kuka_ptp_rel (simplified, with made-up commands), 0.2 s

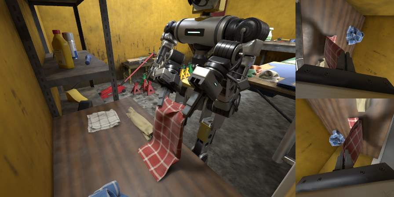R joints 33 -6 -62 107 0 -85 -22, 411 158 1012, 63 43 -64, -75 14 -64, 3. L joints 11 2 14 142 8 -112 -97, 407 279 1041, 67 2 -74, 74 2 67, 4. Torso joints 483. Base. Camera 685 517 1269, -46 -76 -46, -85 52 -2

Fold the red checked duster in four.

R: PTP_REL {A1 -1.38, A2 0.46, A3 -0.20, A4 0.24, A5 1.66, A6 -0.33, A7 -0.15}
R: GRIP(3.4)
L: PTP_REL {A1 -2.37, A2 0.03, A3 -0.16, A4 0.38, A5 -0.03, A6 -0.57, A7 0.06}
L: GRIP(4.9)
